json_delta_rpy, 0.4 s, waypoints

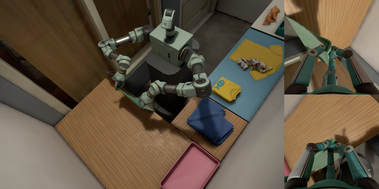R 526 -138 1051, 58 -10 -81, -78 -37 -51, 2, tips 0 -9 147, -3 6 143, -10 1 149. L 525 121 1052, 49 -32 -81, 81 50 29, 0, tips 0 4 148, 10 -7 148, -6 -3 147. Base. Camera 764 607 2204, -24 -41 -88, -67 73 -16

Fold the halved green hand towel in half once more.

{"right": {"position": {"x": 3.8, "y": 0.0, "z": -2.1}, "rotation": {"roll": 0.1, "pitch": 0.1, "yaw": -0.1}, "grip": 0.27, "thumb": {"thumb_x": 0.0, "thumb_y": 29.2, "thumb_z": -20.0}, "index": {"index_x": -22.1, "index_y": -20.9, "index_z": -24.1}, "middle": {"middle_x": 38.2, "middle_y": -17.8, "middle_z": -34.0}}, "left": {"position": {"x": 3.9, "y": 0.2, "z": -2.4}, "rotation": {"roll": 0.1, "pitch": 0.2, "yaw": 0.0}, "grip": 0.30, "thumb": {"thumb_x": 0.0, "thumb_y": -31.0, "thumb_z": -22.7}, "index": {"index_x": -36.6, "index_y": 22.2, "index_z": -33.2}, "middle": {"middle_x": 34.3, "middle_y": 18.9, "middle_z": -32.7}}}
